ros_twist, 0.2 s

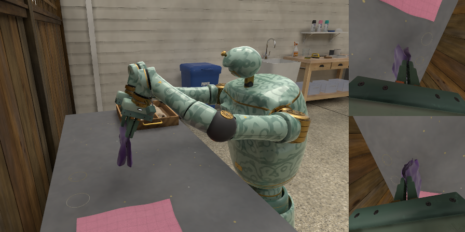R 675 -54 208, 33 8 -94, -94 0 -33, 5. L 673 53 209, 35 -8 -93, 94 -1 35, 4. Base. Camera 781 874 563, -30 -89 -33, -95 32 0

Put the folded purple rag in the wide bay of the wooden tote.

right_twist: {linear: {x: 0.000, y: 0.000, z: 0.000}, angular: {x: 0.00, y: 0.00, z: 0.00}}
right_gripper: {position: 0.004}
left_twist: {linear: {x: 0.000, y: 0.000, z: 0.000}, angular: {x: 0.00, y: 0.00, z: 0.00}}
left_gripper: {position: 0.004}
cmd_vel: {linear: {x: -0.004, y: -0.119}, angular: {z: 0.00}}
